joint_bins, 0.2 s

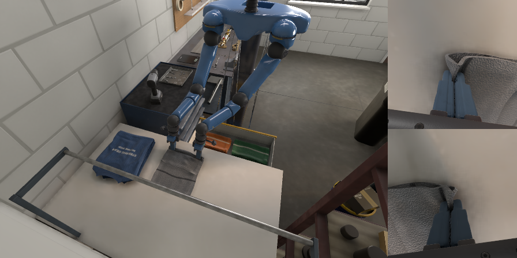R joints 0 34 59 1 -80 -97, 677 -213 846, 21 2 -98, -97 -12 -22, 6. L joints -25 42 43 -7 -74 -57, 658 -25 845, 22 2 -98, 97 12 22, 5. Torso joints 707. Base. Camera 1305 305 1902, -59 -33 -74, -47 88 -2

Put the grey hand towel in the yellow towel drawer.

128 128 142 128 117 129 18 128 125 148 126 115 127 13 128 128 128 128
